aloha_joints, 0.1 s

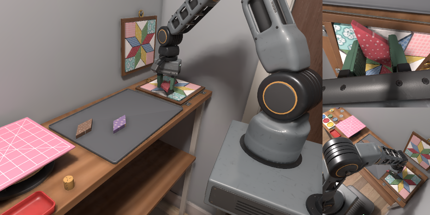R joints 26 29 105 0 46 56, 461 -197 60, -1 0 -100, 99 15 -1, 39. Torso joints 489. Camera 140 590 409, 34 -81 -47, -90 -43 7
[0.455, 0.510, 1.839, -0.004, 0.808, 0.971, 0.42, 0.489]

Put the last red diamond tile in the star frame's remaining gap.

[0.502, 0.535, 1.803, -0.001, 0.818, 1.105, 0.38, 0.489]
